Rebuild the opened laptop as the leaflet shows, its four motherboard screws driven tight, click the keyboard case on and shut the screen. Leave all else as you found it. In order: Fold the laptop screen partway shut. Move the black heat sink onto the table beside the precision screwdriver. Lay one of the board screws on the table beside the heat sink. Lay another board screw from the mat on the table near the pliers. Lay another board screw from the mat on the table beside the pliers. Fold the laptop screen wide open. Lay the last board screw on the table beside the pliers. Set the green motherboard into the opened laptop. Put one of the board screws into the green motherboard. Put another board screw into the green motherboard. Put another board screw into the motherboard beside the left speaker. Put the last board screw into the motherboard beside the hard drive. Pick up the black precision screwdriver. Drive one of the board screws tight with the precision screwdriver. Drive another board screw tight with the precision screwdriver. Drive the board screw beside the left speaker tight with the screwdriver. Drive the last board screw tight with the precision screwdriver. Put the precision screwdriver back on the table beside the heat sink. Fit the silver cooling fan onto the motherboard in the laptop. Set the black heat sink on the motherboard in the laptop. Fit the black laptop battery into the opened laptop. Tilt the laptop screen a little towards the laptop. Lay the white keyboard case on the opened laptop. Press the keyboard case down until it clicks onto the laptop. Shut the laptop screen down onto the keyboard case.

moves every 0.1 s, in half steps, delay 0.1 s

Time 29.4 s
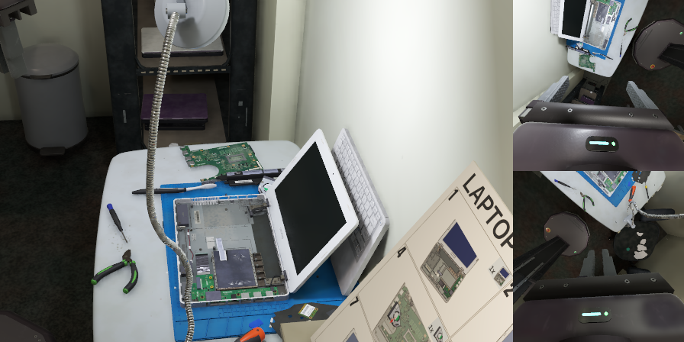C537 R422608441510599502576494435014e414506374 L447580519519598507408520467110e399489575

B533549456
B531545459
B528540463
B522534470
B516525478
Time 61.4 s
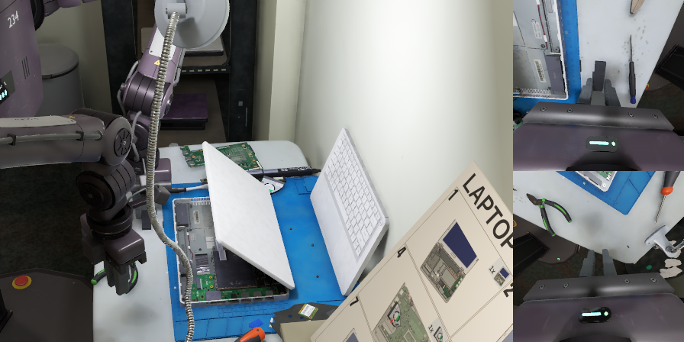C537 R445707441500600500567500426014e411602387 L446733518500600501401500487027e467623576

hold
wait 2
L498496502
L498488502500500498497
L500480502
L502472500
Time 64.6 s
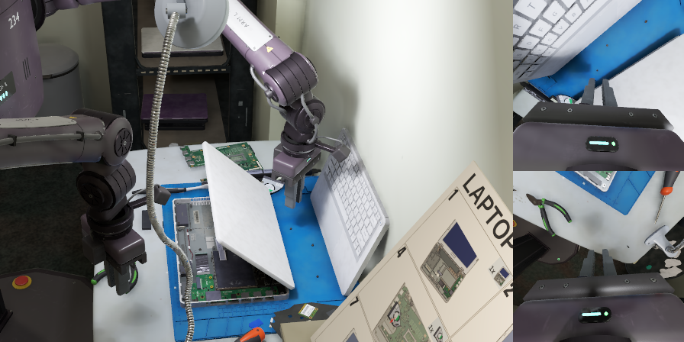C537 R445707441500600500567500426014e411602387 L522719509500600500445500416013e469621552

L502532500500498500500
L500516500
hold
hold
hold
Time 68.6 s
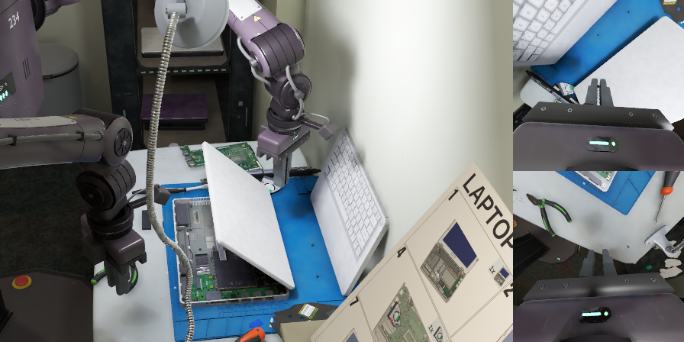C537 R445707441500600500567500426014e411602387 L510698507501600500437501422004e467607564

L412436494500520502500e475434530
L406444492500522502500e475442526
L400456492500524502500e476450520
L396468492500524502500e474452513
L394482492500524502500e480466510
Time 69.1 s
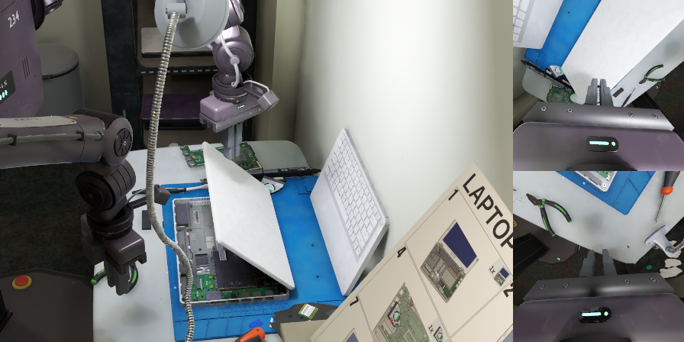C537 R445707441500600500567500426014e411602387 L487684505501600500424501435004e461594571

L396494492500526502500e490482506
L406516492500524502500e498494498
L420538492500518502500e506506488
L436560495500514502500e516520478
L450578495498512500500e525540474
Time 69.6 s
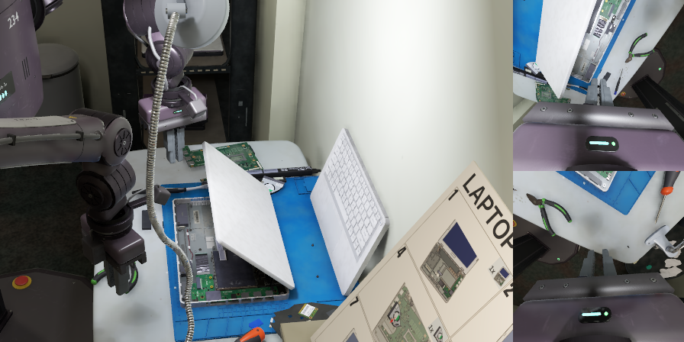C537 R445707441500600500567500426014e411602387 L462687502500600500412501453004e459591572

L464596497498510500500e529556471
L472608499e527560463
L476608500500504500500
L478604500500506500500
L482588500498506500500
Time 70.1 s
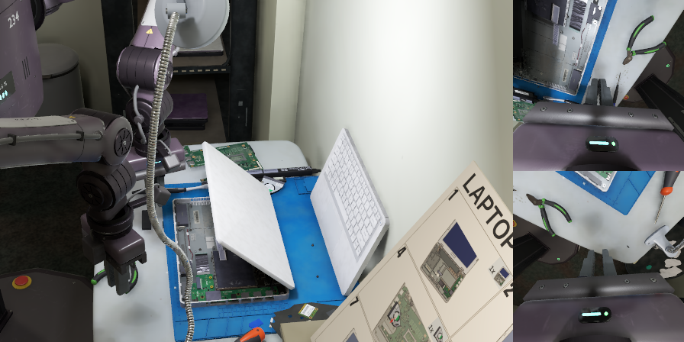C537 R445707441500600500567500426014e411602387 L453715501500600500409500459004e466606564

L486572502498504500500
L488550502e504526478
L492530502
L496514502
hold
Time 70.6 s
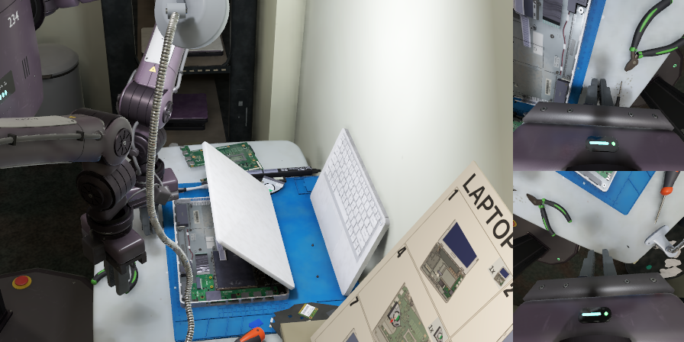C537 R445707441500600500567500426014e411602387 L450730501500600500408500462004e469617558

hold
L500506500
L500514500500502500500
L500520500
L500520500500500498500
L500516502
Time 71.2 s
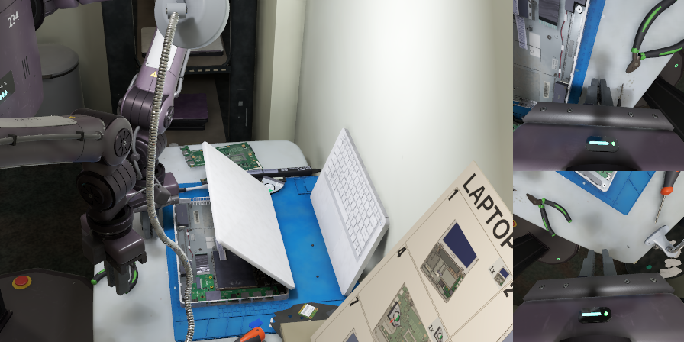C537 R445707441500600500567500426014e411602387 L450732500500600500407500462004e469619557

L500510502
hold
hold
L498502502500500500510
hold
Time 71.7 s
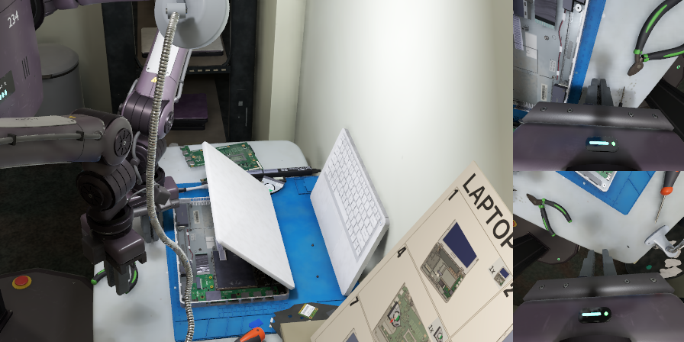C537 R445707441500600500567500426014e411602387 L450734500500600500408500462004e469620556

hold
hold
hold
hold
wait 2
L500496502
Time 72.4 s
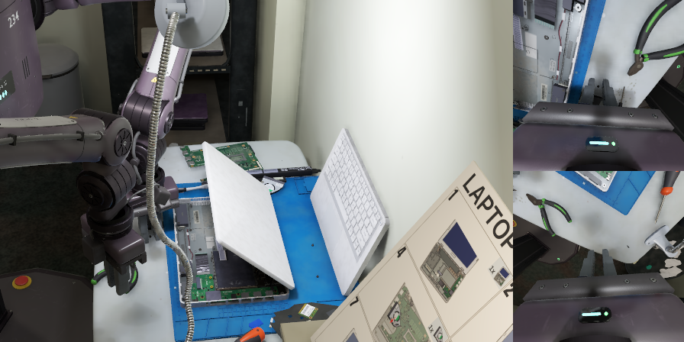C537 R445707441500600500567500426014e411602387 L450734500500600500408500462013e469620556

L500488502
L500478500
L502470500
L504456502500498500500e496462510
L508440502500496500500e492450512
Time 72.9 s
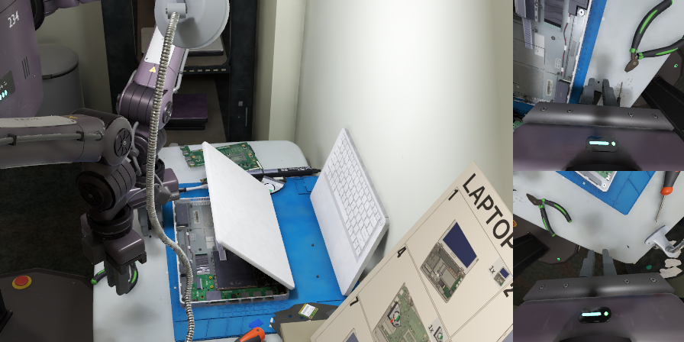C537 R445707441500600500567500426014e411602387 L451728500500600500408500462014e469617558

L514424502500494500500
L518412500500492500500
L522402500500490498500
L524398500500488498500e477438528
L526400501500488500500e475442526
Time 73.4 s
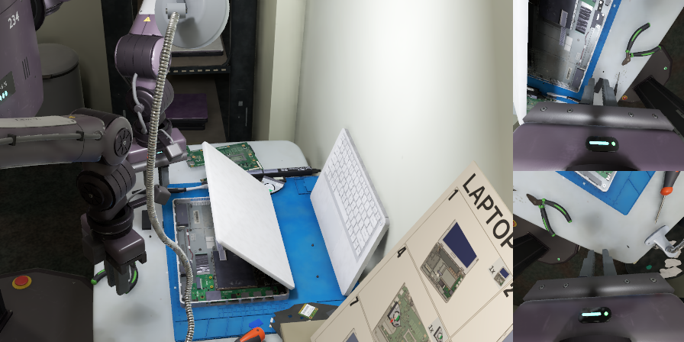C537 R445707441500600500567500426014e411602387 L456703500502600500411501455014e465603565

L530408501498486500500e476452524
L542428499498482498500
L552448499498478498500
L564470499498472498500
L574488497498466496500
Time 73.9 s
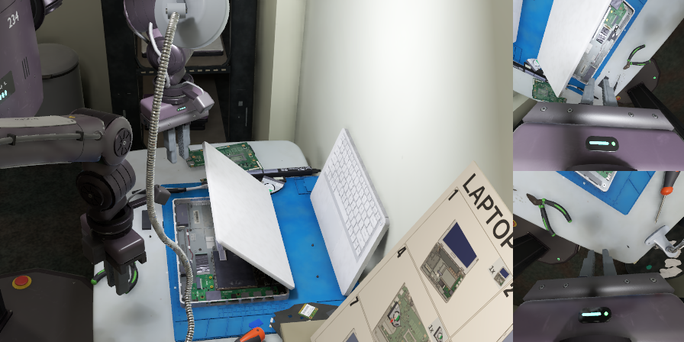C537 R445707441500600500567500426014e411602387 L469682500503600498422501437014e460592572

L578500498498464496500
L580506498498464496500e506502478
L582514500498464496500e509506474
L582520498498464496500e511514472
L580528498498464496500e513522470
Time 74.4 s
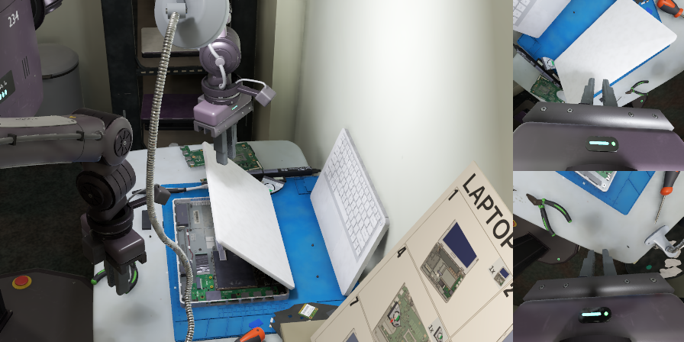C537 R445707441500600500567500426014e411602387 L490683499506600499446502416014e461594568

L580536498498466494500e515526466
L580542498496466494500e515530464
L578544498496464496500e515536460
L578546498498464496500e513540454
L578548498498466494500e511542448
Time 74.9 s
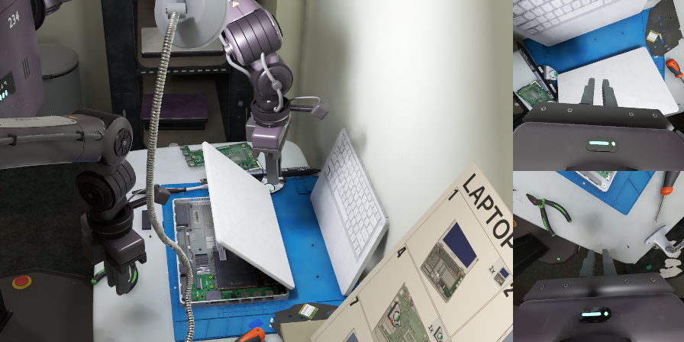C537 R445707441500600500567500426014e411602387 L513694498510600499478502403014e466603559

L570556499498468494500e507542450
L562562499496472496500e507556450
L550572499498478498500e505570452
L538582499498484498500e499574450
L524580498498490496500e497568462
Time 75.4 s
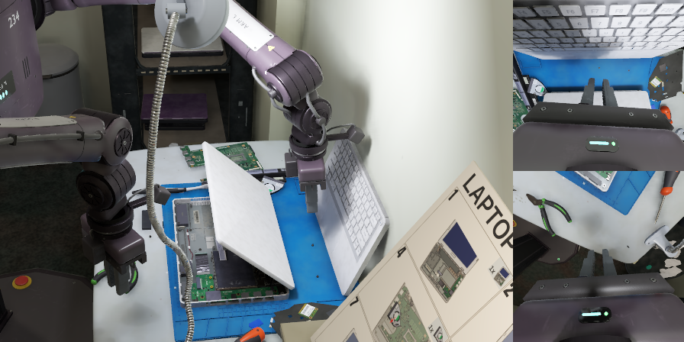C537 R445707441500600500567500426014e411602387 L530711498512599501504500400014e468618546

L514568500500494496500e493556468
L506548502500496498500e493536474
L502530500
L502512502
hold
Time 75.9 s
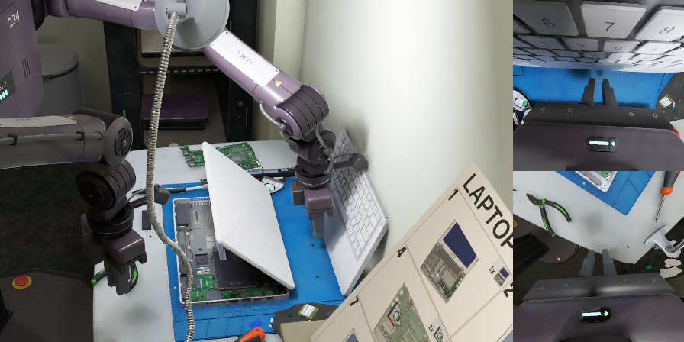C537 R445707441500600500567500426014e411602387 L534725498514599501509500400014e467632538

hold
hold
L498506500
L498510502
L498516502
L500522502500498500500
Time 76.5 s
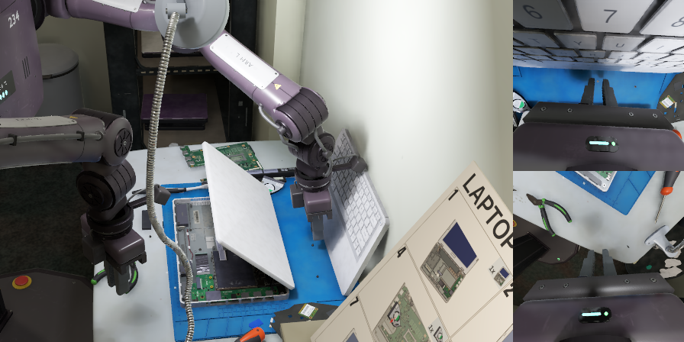C537 R445707441500600500567500426014e411602387 L534726498514599501509500400014e467633537

L498524500
L498524500
L500520502
L500516502
L498510502
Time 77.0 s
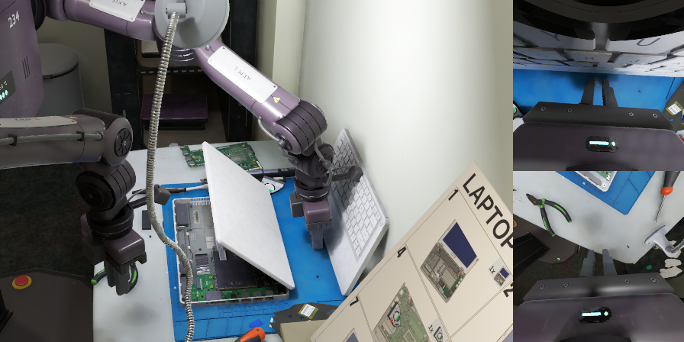C537 R445707441500600500567500426014e411602387 L534732498514599502510500400014e465637534

L498506502
hold
hold
L498502502
L498498502500500500497
hold
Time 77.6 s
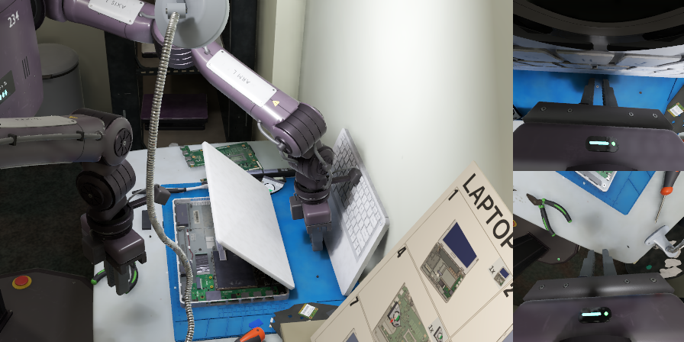C537 R445707441500600500567500426014e411602387 L534733497514599501510500400014e465638533

hold
hold
hold
L498500502500500500497
hold
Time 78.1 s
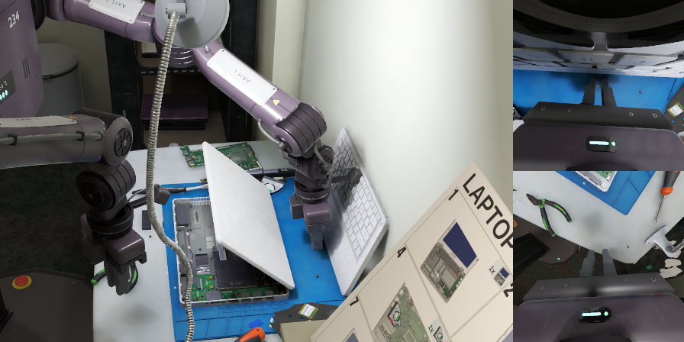C537 R445707441500600500567500426014e411602387 L534733497514599502510500400011e465638533

L498500502500500500497
hold
hold
hold
hold
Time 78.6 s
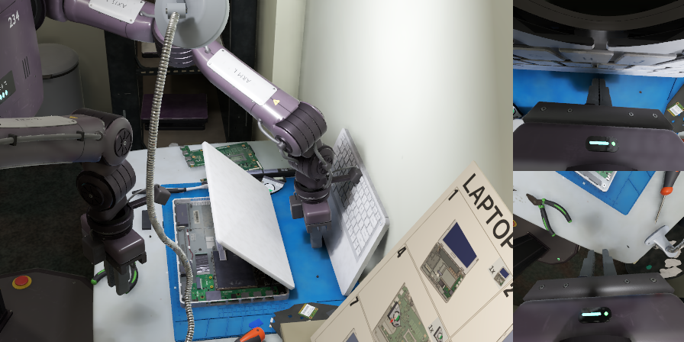C537 R445707441500600500567500426014e411602387 L534732497514599502510500400001e465638533

L500496502
L498488502
L498478502
L498470502
L494454502498502500500
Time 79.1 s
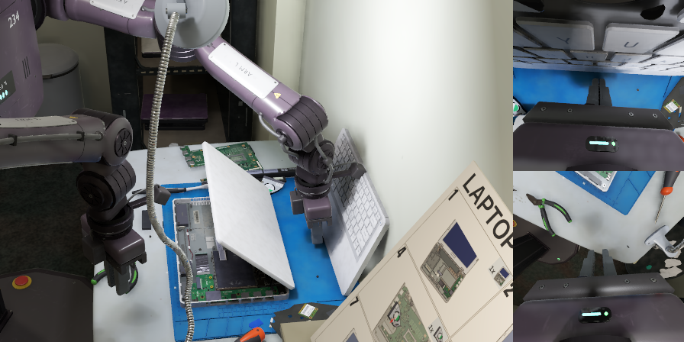C537 R445707441500600500567500426014e411602387 L534729497514599502510500400001e465636535

L490436502498504500500
L482422504500506500500e513434538
L474416501500510500500
L462418501500516500500
L452426501500522502500
